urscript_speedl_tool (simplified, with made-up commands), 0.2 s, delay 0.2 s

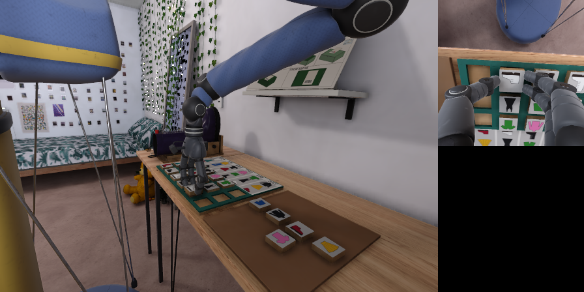R -77 300 649, 0 100 0, -53 0 85, 44, tips 0 -32 176, 15 34 178, -15 34 178. Camera 1083, 1 23 97, 100 -4 0

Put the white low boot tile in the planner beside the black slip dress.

speedl(in_tool([-0.001, -0.001, 0.007, 0.00, 0.00, 0.00]), a=5)
rq_move(206)
set_thumb([0.000, 0.000, 0.000])
set_index([0.000, 0.000, 0.000])
set_middle([0.000, 0.000, 0.000])
